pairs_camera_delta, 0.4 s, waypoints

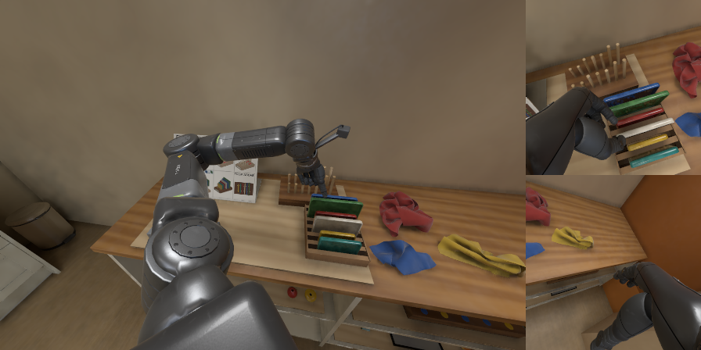R 534 233 174, 1 81 59, 86 -31 40, 96, tips 15 -12 123, 21 106 124, 4 106 125, -13 107 122, -28 104 102. L 189 49 555, 41 88 24, -10 31 -95, 11, tips 15 -28 125, 15 -64 126, 7 -44 74, -10 -40 66, -21 -39 60. Base. Head 60 36. Camera 612, -2 -80 -59

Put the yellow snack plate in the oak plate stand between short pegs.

R: position x=+1 y=+0 z=+0 rotation rx=+0.1 ry=+0.0 rz=+0.0 | L: position x=+62 y=+86 z=-33 rotation rx=+5.9 ry=-4.1 rz=+23.8 grip=+1 thumb thumb_x=+0 thumb_y=+0 thumb_z=+0 index index_x=+0 index_y=+0 index_z=+0 middle middle_x=+0 middle_y=+0 middle_z=+0 ring ring_x=+0 ring_y=+0 ring_z=+0 little little_x=+0 little_y=+0 little_z=-1 | base forward=+0 left=+0 turn_left=+0.0
